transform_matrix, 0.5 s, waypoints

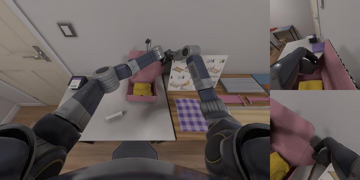R 658 -205 1010, 6 25 -97, 98 15 10, 0, tips 14 42 123, 20 56 125, 7 54 124, -10 43 56, -22 42 51. L 630 18 1007, 43 12 -90, 15 -99 -6, 0, tips 20 -40 124, 26 -58 127, 6 -50 124, -10 -43 55, -22 -42 50. Base. Head 0 56. Camera 105 -2 1487, 56 0 -83, 0 -100 0
right matrix: -0.173 0.983 0.061 0.658 0.955 0.152 0.254 -0.205 0.240 0.102 -0.965 1.010; gripper: 0.000; thumb: 0.014 0.042 0.123; index: 0.020 0.056 0.125; middle: 0.007 0.054 0.124; ring: -0.010 0.043 0.056; little: -0.022 0.042 0.051
left matrix: 0.892 0.150 0.426 0.630 0.110 -0.987 0.116 0.018 0.438 -0.057 -0.897 1.007; gripper: 0.000; thumb: 0.020 -0.040 0.124; index: 0.026 -0.058 0.127; middle: 0.006 -0.050 0.124; ring: -0.010 -0.043 0.055; little: -0.022 -0.042 0.050
base: 0.000 0.000 0.000
head: 0.000 0.978

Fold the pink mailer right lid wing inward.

right matrix: -0.098 0.991 0.087 0.657 0.965 0.074 0.252 -0.200 0.244 0.108 -0.964 1.010; thumb: 0.017 0.068 0.111; index: 0.020 0.038 0.118; middle: 0.005 0.043 0.118; little: -0.021 0.041 0.051
left matrix: 0.898 0.110 0.426 0.617 0.081 -0.993 0.085 0.023 0.432 -0.042 -0.901 1.003; thumb: 0.012 -0.051 0.119; index: 0.022 -0.044 0.122; middle: 0.006 -0.047 0.123
